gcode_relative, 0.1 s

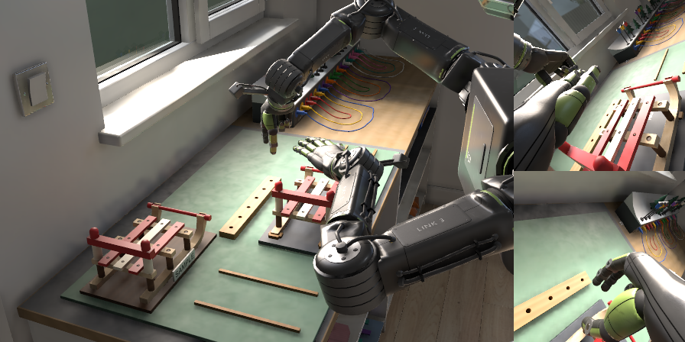R 513 -260 185, 0 0 -100, 26 -96 0, 45, tips 15 17 124, 24 77 125, 6 77 125, -10 41 66, -22 39 59. L 374 -139 154, 20 -43 -88, -38 79 -47, 30, tips 56 -104 75, 27 -143 97, 4 -153 102, -18 -145 98, -40 -123 85. Base. Camera 352 996 763, 14 -88 -46, -99 -14 -2

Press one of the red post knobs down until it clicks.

T1 G91 G1 X0.0 Y0.0 Z0.0 A0.0 B0.0 C0.0 S45.4
T2 G91 G1 X0.2 Y0.0 Z-15.4
